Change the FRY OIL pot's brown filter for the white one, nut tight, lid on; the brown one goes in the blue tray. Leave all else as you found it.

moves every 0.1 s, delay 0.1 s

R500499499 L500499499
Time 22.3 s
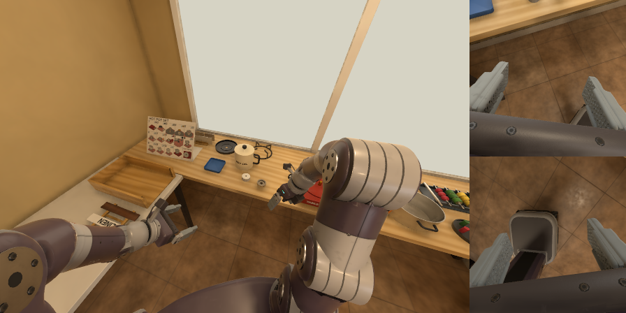C540 R549641348478597512590515540094e547539291 L457634327545563563571518432094e446539255

B502501497
B508503490
B515506480
B523510470
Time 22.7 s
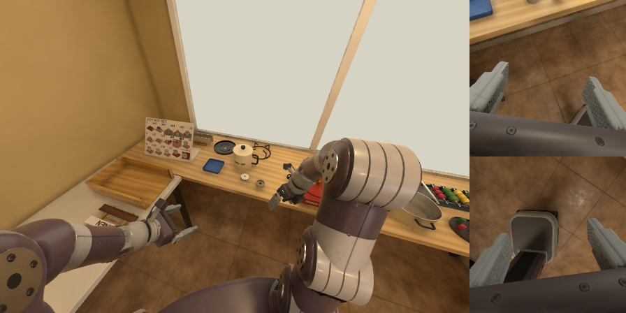C540 R548641348478597513590515540094e547539292 L457633327544563563571519432094e446539255

B530513461
B537515452
L498501502 B543517444
B549518437
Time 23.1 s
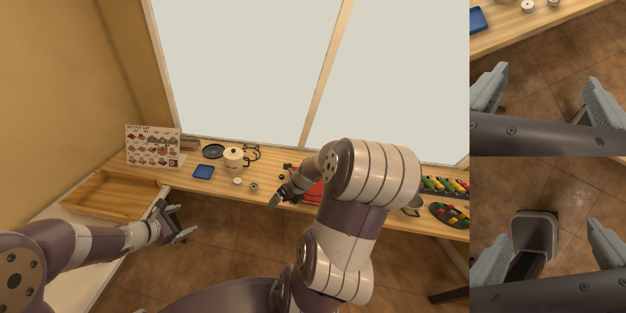C540 R549641348478597513590515540094e548539291 L457633327545563563571519432094e448539252

B554520431
B557521426
B560522423
B562522421
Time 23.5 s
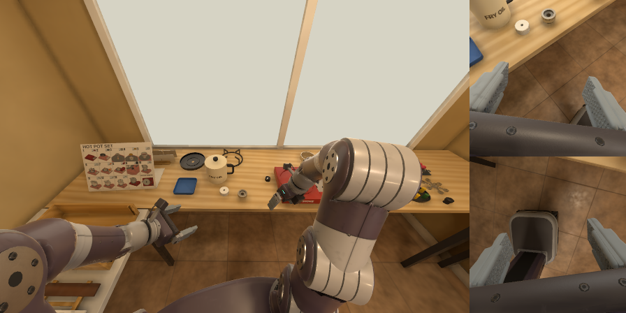C540 R549641348478597512590515540094e548539290 L457634327545563563571518432094e448540251

B562522420
B561522420
B561522421
R501500500 B559522425
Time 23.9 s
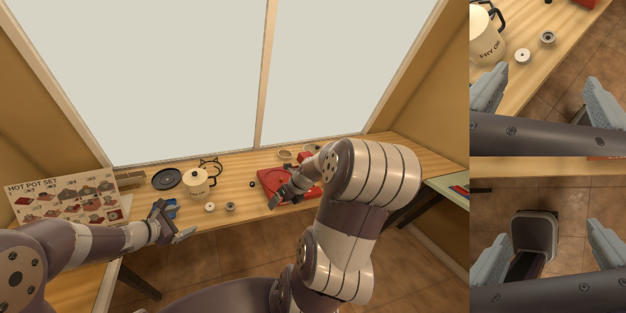C540 R549641348478597512590515540094e549539290 L457634327545563563571518432094e448540251

B555521429
B550519435
B545517441
B540515448
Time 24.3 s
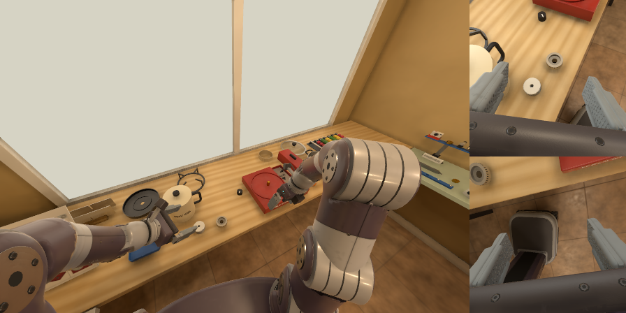C540 R549641348478597512590515540094e549539290 L457634326545563563571518432094e448539251

B533513456
B526511466
B518508476
B511504486
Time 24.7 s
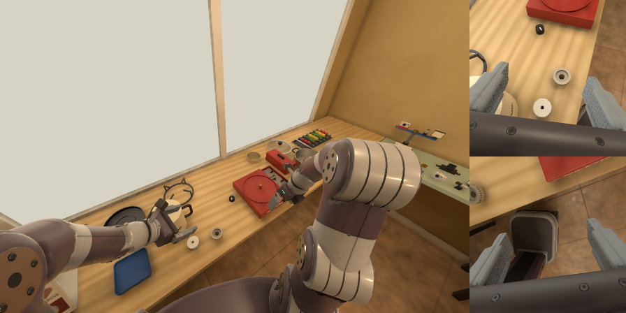C540 R549641347478597512590515540094e548539290 L457634326545564563571518432094e447539253

hold
hold
hold
hold
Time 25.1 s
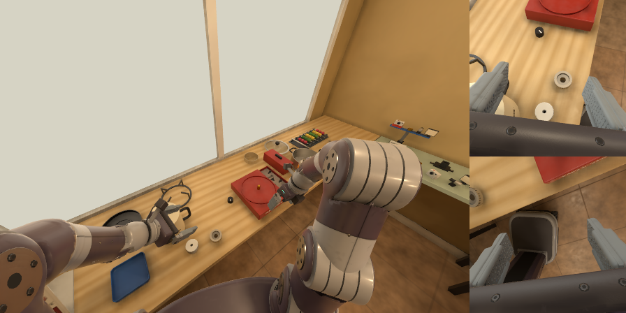C540 R549641348478597512590515540094e547539291 L457633326545563563571518432094e446539255

hold
R485500502502497503462 L494501500502505505460
R470500503504493506500 L489502500505511510460
R454501505506489508500 L482504500508517515464
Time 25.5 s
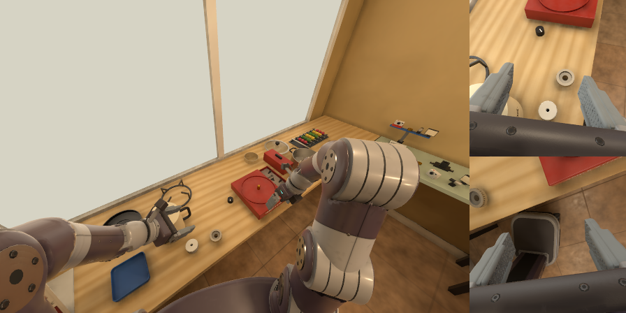C540 R544641348475596513588517544073e547539291 L455634327545564562566523428067e446540255

R443501506507487510500 L476505500510521520500
R438501505507486510500 L473506500510525523500
R437501503508485510500 L472507500510527524500e487501512
R437501502508485510500 L471507499510529524500e486500514
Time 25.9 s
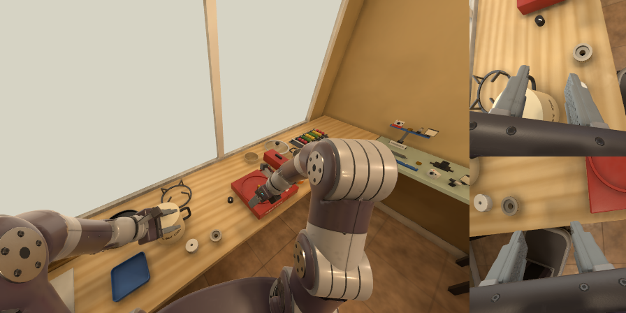C540 R520642351460590516575523562056e543540294 L445636327544570556528549417046e442541259

R437500501508486510500 L470506498510530524500
R437500500509486509500 L470506498509530523500
R438501498509487509500 L471506498508530522500
R438501497510487508500 L471506497508531522500
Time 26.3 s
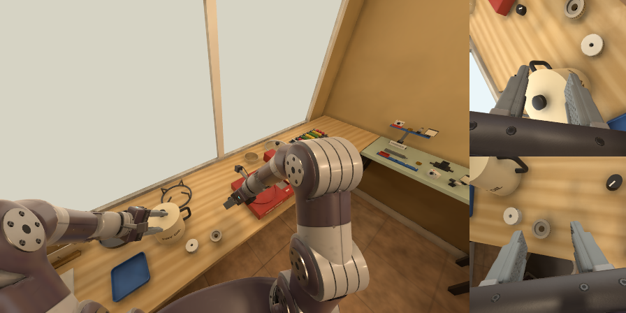C540 R493643351446583516558522579056e536542298 L432639326542578547472561426046e436541264

R438500495510488507500 L470506497507532522500
R438500494510489507500 L469506497506532521500
R439500493510489507500 L469506496505532520500
R440501492510490507500 L469506496504533520500
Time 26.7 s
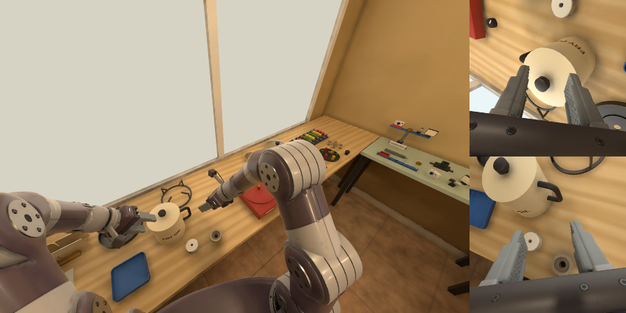C540 R469644349437576516543516589056e526547301 L420642325537585538429552452046e431543267

R441500491510491507500 L468506495503534519500
R445500490510492506500 L467506495502534519500
R452500490509493505500 L467505495501534518500
R463499492507495504500 L467505495499535517500
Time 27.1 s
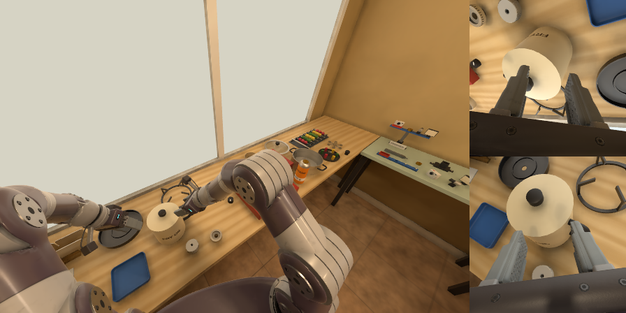C540 R441645345428568517528505596056e515553301 L404645323526594524403526505046e427546271

R475499494505497503500 L467505494498535517500
R488499496 L467504494497535516500
L468504494496534514500
L471504495495529512500
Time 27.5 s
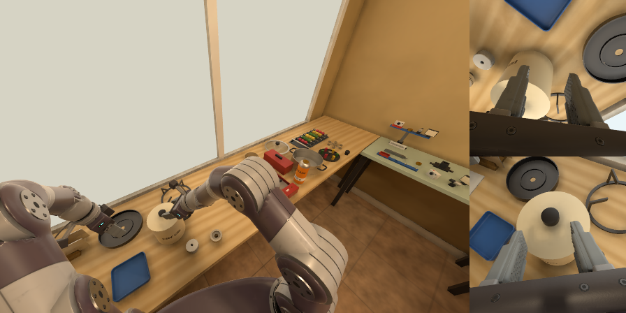C540 R432646343426564518524500597056e509557300 L389648320512599510416505554046e422549275

R501499500 L476502496495524510500
L482501497496518507500
L489501497498513505500
L495500498499506503500
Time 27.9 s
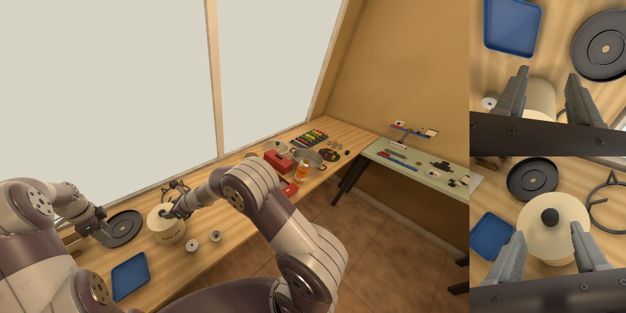C540 R432646343426564518524500597056e509557300 L379650318502600501438501578046e419552278

hold
L502498500500500501500
R501499499
hold
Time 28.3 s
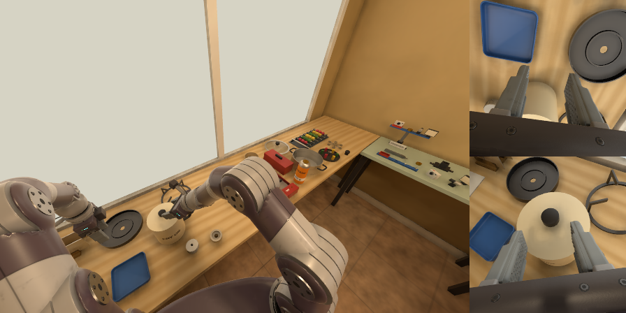C540 R432645343425564518524500597056e509557300 L378650318500600500441500580046e419552279

hold
R502499499
R502498499 L502498499
R502498499
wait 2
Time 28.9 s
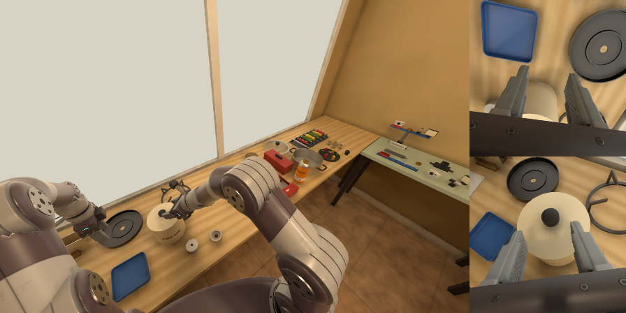C540 R432645343425564518524500597056e509557300 L378649318500600500440500580046e419552278

R491509503
R480520506
R474526508
R473526508 L501499499
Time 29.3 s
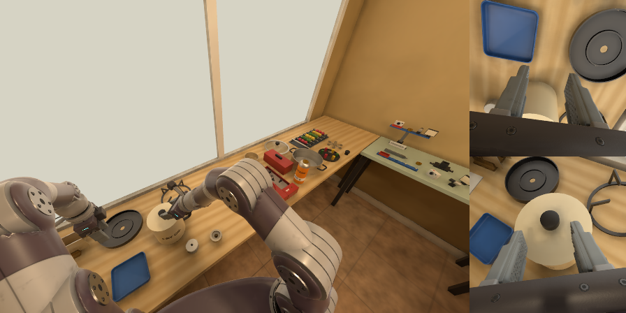C540 R428650344426564518524501597056e505561303 L378649318500600500440500580046e419552279

R477521507
R483515504
R491507502
hold
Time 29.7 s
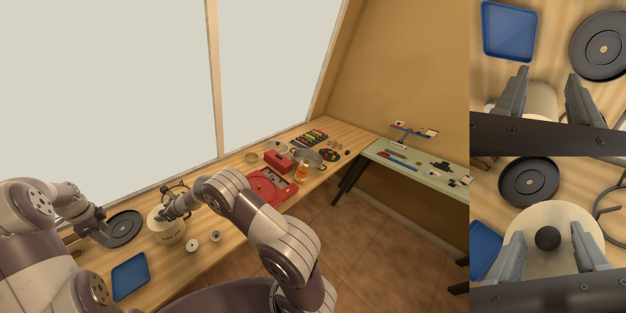C540 R418659347426564518524501597056e497571307 L379649318500600500440500580046e419551278

hold
hold
R500499499501500500460
R500499499501500500460
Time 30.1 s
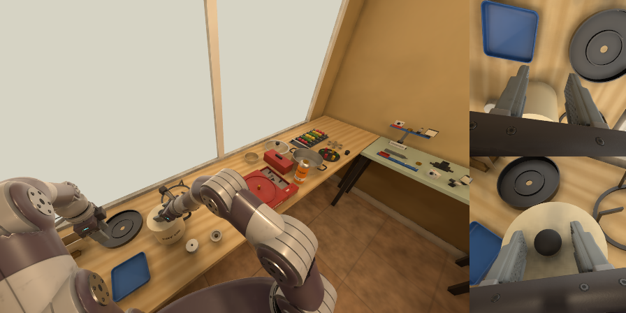C540 R417660347426564518524500597056e496572307 L378649318500600500440500580046e419551278

R501499499500500501460
R502499499500500501469
R502497499500500500500
R501489500
